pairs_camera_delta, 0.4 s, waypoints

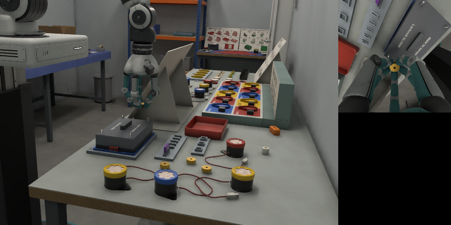R -84 -30 1014, -4 96 28, -80 -20 57, 20, tips 0 -18 146, 17 -6 145, 11 15 146, -11 15 146, -17 -5 146. Base. Camera 1168, 4 -96 -28

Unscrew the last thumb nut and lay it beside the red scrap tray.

position x=+113 y=+24 z=-22 rotation rx=-1.1 ry=+26.2 rz=+7.5 grip=-15 thumb thumb_x=+0 thumb_y=+9 thumb_z=-5 index index_x=-12 index_y=+2 index_z=-6 middle middle_x=-9 middle_y=-10 middle_z=-7 ring ring_x=+8 ring_y=-9 ring_z=-6 little little_x=+13 little_y=+3 little_z=-7 | base forward=+0 left=+0 turn_left=+0.0
